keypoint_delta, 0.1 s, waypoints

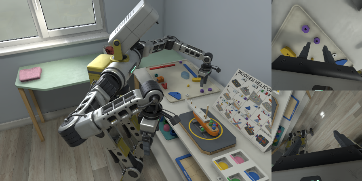R 34 577 524, 0 100 0, -34 0 -94, 110. L 461 842 1283, 0 100 0, -67 0 -75, 43. Base. Camera 917, -2 57 82, 100 4 0

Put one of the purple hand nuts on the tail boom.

R501500500 L501543500 B500500500
